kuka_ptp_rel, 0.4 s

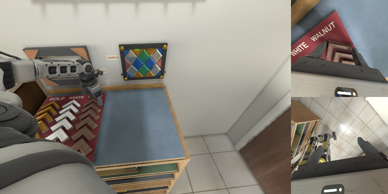R joints 29 110 -7 124 -62 98 -150, 273 -374 360, 0 0 -100, 0 -100 0, 110. L joints 47 81 -71 75 90 -66 -12, 359 566 52, 0 0 -100, -7 -100 0, 81. Torso joints 426. Base. Head 35 43. Camera 108 48 544, 60 42 -68, 57 -82 0

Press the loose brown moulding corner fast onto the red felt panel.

R: PTP_REL {A1 -0.08, A2 0.00, A3 0.08, A4 -0.01, A5 0.01, A6 0.00, A7 0.01}
L: PTP_REL {A1 0.35, A2 0.92, A3 0.45, A4 1.26, A5 -0.28, A6 -0.48, A7 0.05}
